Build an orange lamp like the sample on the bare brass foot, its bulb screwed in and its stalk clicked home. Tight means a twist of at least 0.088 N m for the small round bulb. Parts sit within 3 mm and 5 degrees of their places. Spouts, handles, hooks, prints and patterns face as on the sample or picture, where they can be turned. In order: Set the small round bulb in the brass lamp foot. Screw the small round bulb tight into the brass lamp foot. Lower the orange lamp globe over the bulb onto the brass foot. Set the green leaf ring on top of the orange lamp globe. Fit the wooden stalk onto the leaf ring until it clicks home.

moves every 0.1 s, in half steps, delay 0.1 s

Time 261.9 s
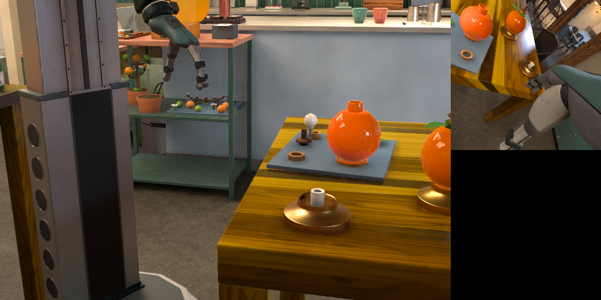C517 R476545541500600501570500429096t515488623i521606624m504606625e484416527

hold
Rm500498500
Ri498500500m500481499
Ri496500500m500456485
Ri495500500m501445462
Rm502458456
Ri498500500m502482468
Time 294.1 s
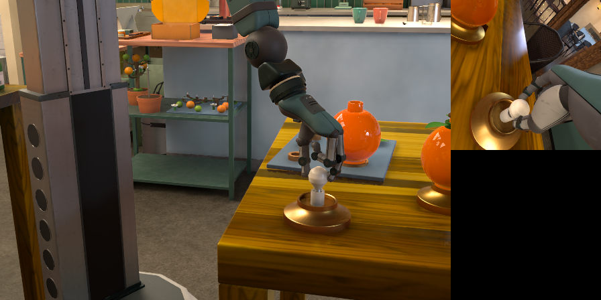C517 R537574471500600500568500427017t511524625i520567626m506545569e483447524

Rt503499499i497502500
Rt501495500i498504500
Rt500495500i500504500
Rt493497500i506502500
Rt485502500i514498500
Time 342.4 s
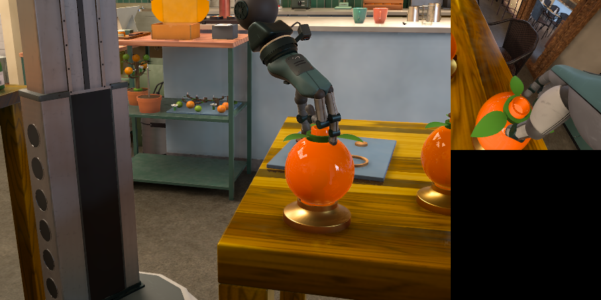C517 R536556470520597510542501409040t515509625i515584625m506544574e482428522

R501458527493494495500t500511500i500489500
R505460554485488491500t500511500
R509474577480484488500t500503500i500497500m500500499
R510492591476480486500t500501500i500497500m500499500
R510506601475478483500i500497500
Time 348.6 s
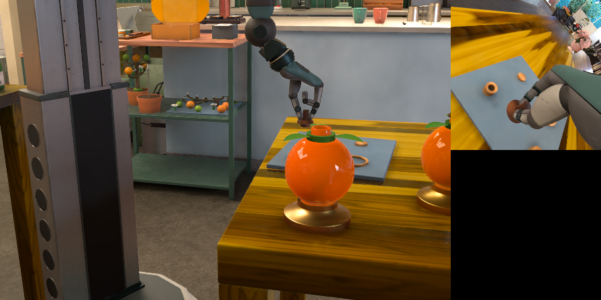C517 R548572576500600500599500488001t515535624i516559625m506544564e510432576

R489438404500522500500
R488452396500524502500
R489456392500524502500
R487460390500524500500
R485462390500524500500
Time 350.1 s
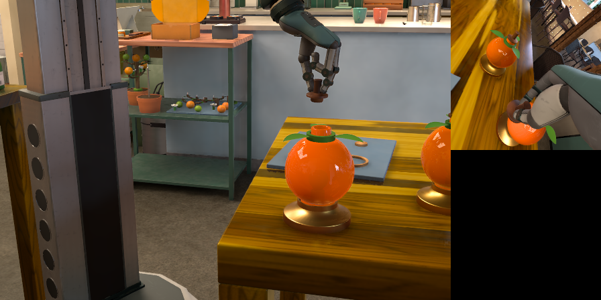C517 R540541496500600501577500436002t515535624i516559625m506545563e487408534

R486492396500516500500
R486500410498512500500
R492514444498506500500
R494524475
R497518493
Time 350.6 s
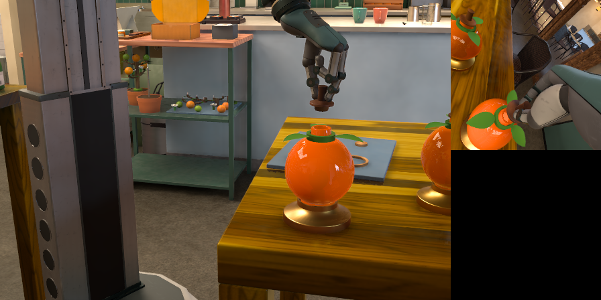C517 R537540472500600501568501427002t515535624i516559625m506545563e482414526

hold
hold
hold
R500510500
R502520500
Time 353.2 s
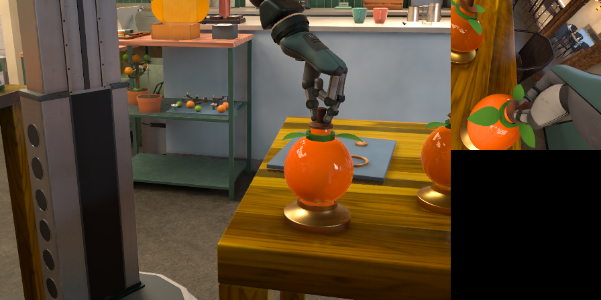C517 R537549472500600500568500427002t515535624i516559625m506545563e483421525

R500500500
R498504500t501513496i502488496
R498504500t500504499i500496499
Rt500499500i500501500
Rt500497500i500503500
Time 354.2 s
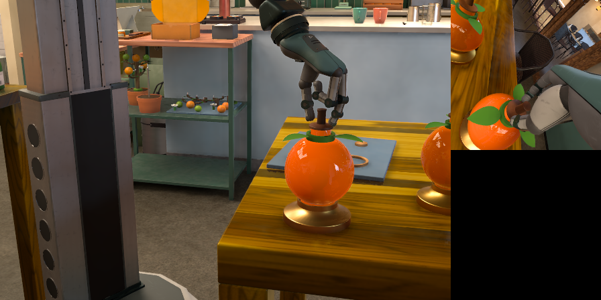C517 R537549471500600500568500427019t515523625i515571625m506543568e483422524

Rm500500502
R500498500t500496500i500504500m500500502
R500484500t500484500i500516500m500500502
R500466502t500473500i500526500
R495440505497500495500m500501503
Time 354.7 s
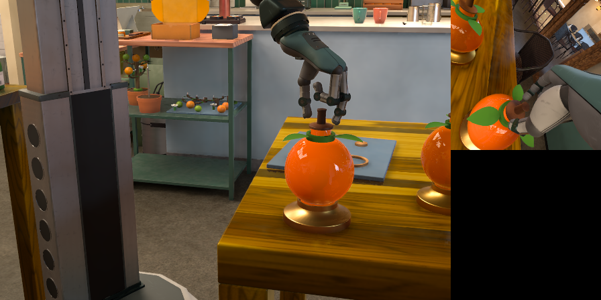C517 R537547472500600500568500427033t515514625i515581626m507543572e483421525

R487422514493500493500
R473428528484500485500
R460448540477500480500
R453468546474500475500
R455478545474500475500
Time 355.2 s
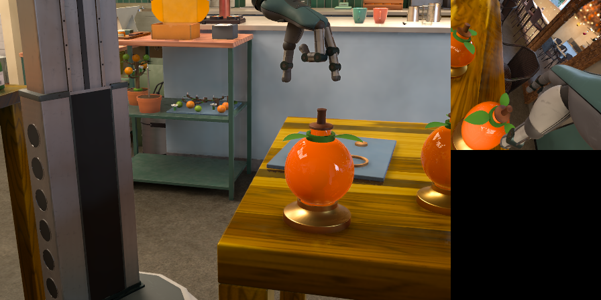C517 R532531477512598487567483428061t515495624i515597626m506544574e479405528

R463486538478500478500
R472490530482500485500
R485496518492500490500
hold
R500502500500500500500
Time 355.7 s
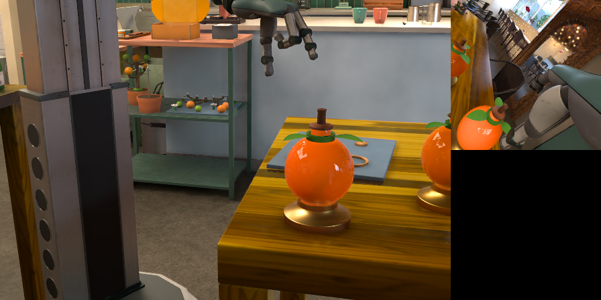C517 R525528484526593473563463432061t515495624i515598626m506544574e479403528

R500500500
hold
hold
hold
hold
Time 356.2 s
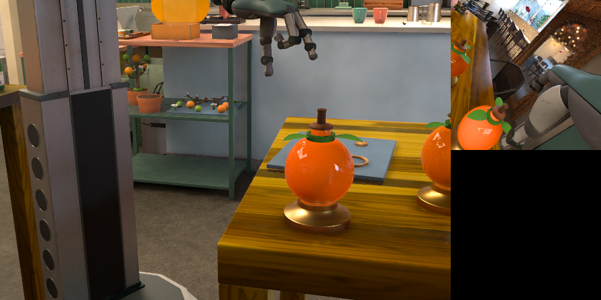C517 R525528484525593473563463432061t515495624i515598626m506544574e479403528

hold
hold
hold
hold
hold
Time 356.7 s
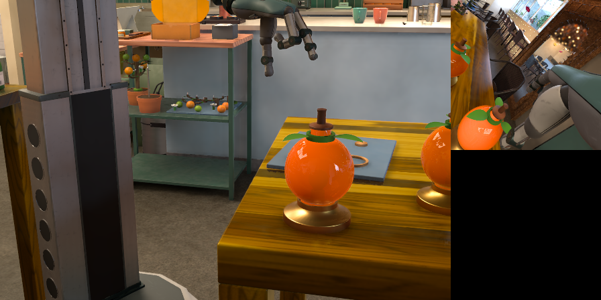C517 R525528484525593473563463432061t515495624i515598626m506544574e479403528

done
